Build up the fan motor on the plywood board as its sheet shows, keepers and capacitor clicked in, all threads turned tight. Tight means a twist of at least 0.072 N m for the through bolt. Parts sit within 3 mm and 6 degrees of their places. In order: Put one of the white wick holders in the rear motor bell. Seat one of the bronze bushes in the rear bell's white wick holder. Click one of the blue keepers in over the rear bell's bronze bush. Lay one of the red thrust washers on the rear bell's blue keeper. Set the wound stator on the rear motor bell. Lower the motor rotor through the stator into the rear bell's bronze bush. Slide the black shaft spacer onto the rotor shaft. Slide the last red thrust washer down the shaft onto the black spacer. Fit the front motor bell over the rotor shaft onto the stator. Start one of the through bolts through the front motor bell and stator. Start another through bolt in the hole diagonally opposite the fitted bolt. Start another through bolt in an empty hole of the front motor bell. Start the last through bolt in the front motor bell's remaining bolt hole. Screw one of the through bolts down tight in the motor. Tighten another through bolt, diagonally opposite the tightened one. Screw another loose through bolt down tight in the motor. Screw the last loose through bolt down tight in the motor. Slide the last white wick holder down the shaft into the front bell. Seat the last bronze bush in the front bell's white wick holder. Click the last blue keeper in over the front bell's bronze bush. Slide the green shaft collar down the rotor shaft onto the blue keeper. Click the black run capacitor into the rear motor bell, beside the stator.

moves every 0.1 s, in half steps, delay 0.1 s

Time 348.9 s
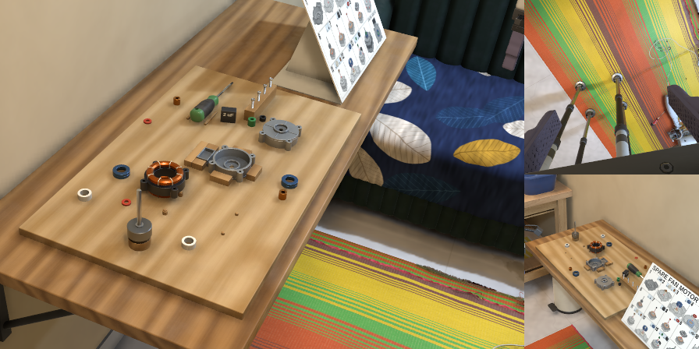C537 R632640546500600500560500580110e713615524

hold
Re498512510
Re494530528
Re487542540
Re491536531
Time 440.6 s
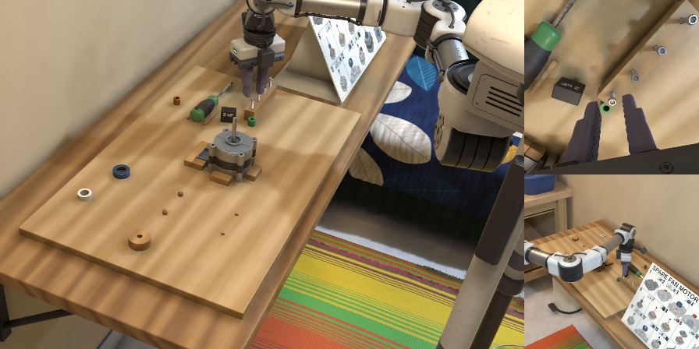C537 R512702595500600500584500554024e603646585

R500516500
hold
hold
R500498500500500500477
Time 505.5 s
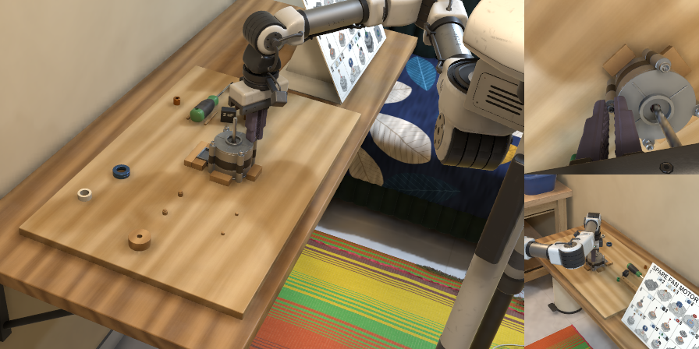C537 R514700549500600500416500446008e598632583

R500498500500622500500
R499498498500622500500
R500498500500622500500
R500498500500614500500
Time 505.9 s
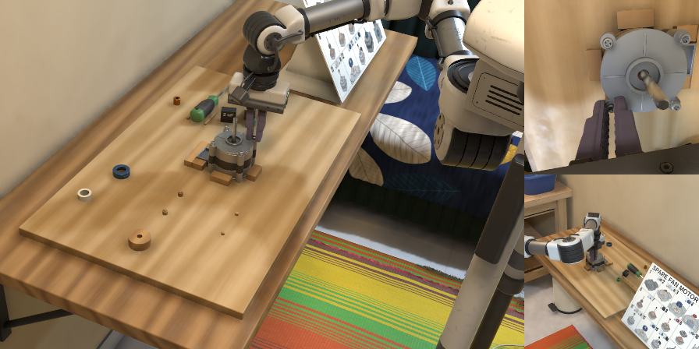C537 R514700549500600500405500531008e598627582

R500498500500574500500
hold
hold
R500498500500500500500
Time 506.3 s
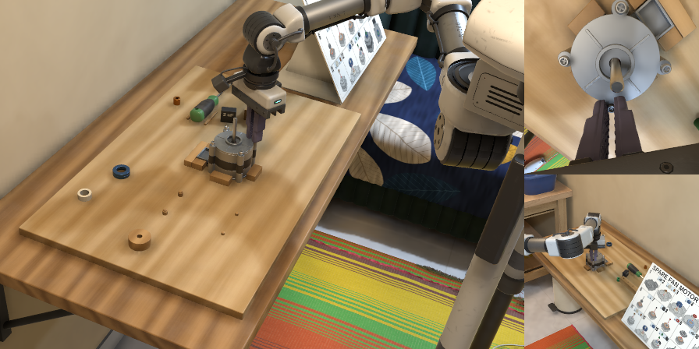C537 R514700549500600500435500576008e598623581

hold
R500498500500500500510
R500498500500500500506
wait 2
R500500500500492500500e501506502
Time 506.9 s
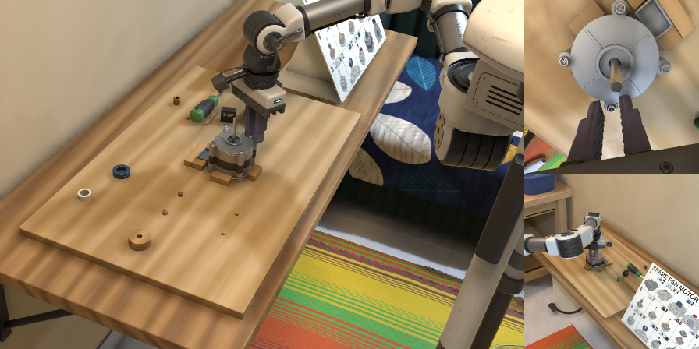C537 R514700549500600500435500576016e598623581

R500500500500450500500e501522506
R502500499500406500500
R500500500500384500500
R500500500500378500500
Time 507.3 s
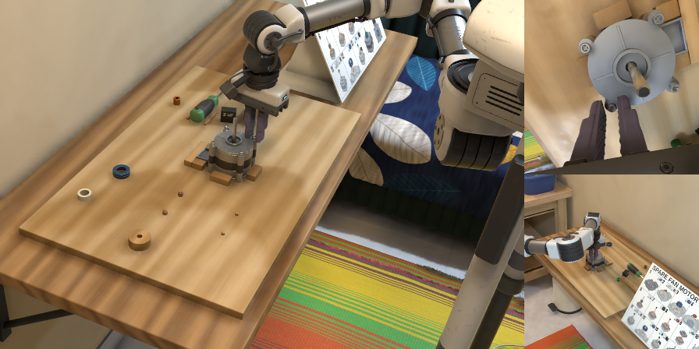C537 R514700549500600500408500540014e598626582

R500500500500378500500
R500500500500378500500
R500500500500378500500
R500500500500378500500
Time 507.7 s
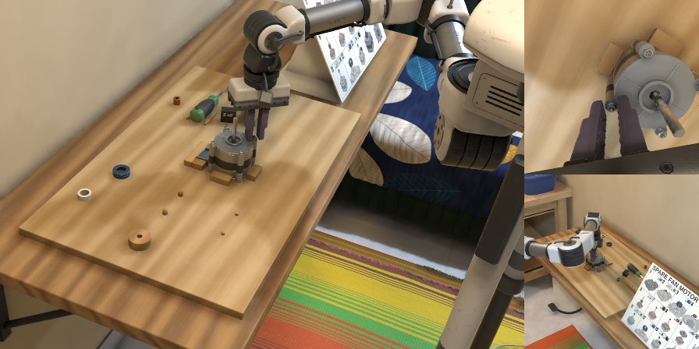C537 R514700549500600500411500454014e598631583

R500502500500378500500e499530505
R500500500502378499500
R499500498500378500500
R500500500500378500500
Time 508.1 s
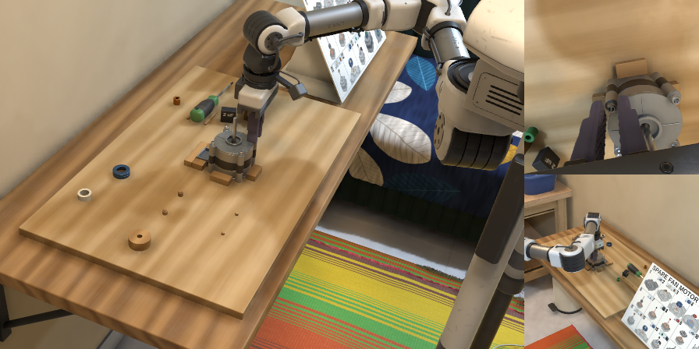C537 R514700549500600500480500402014e598637584

R500500500499378498500
R500500500499378498500
R500500500500378500500
R500500500500376500500
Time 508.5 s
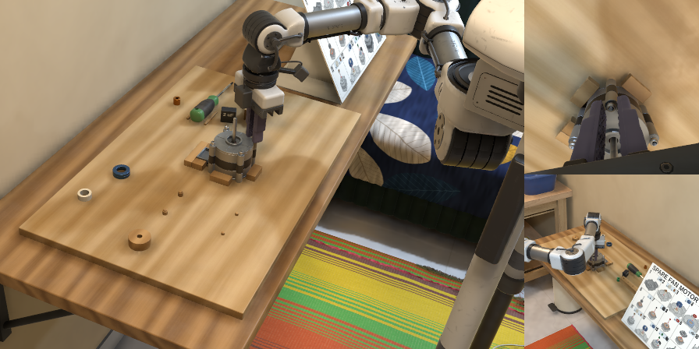C537 R514700549500600500563500422014e598640585

R500500500500376500500e498518501
R500500500500378500500
R500502500500378500500
R500500500500378500500
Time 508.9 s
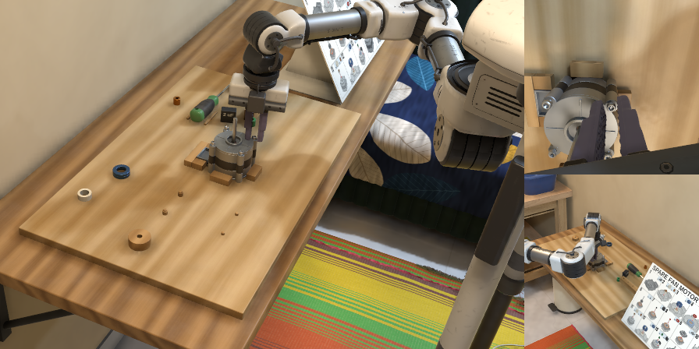C537 R514700549500600500600500501014e598643585

R500500500499378498500
R500500500499378498500
R500500500500378500500
R500500500500378500500
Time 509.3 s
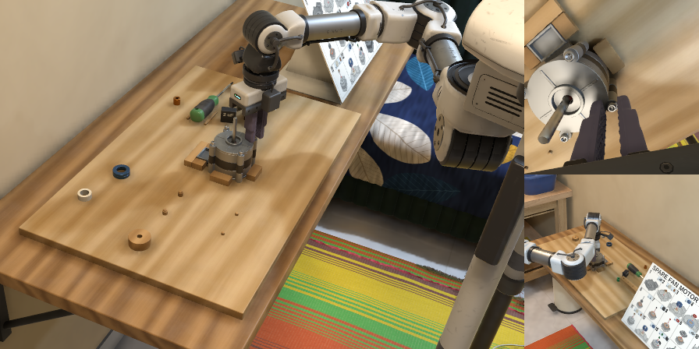C537 R514700549500600500562500578014e598646585

R500500500500378500500
R500500500500386500486e498516501
R500500500502428499500
R500500500502472499500
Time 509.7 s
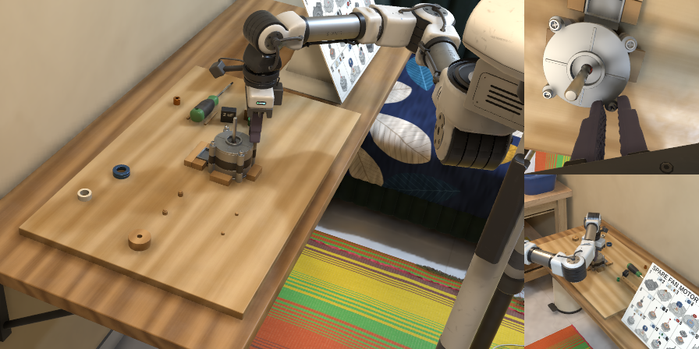C537 R514700549500600500484500599014e598648585

hold
R500500500
hold
hold
hold
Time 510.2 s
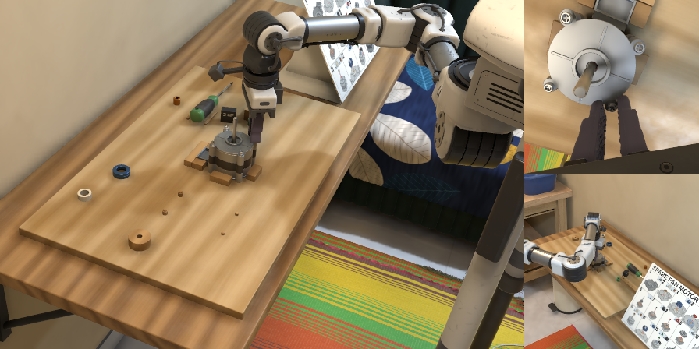C537 R514700549500600500479500598014e597649585

hold
hold
R499500498498508501500
R499500498498550501500
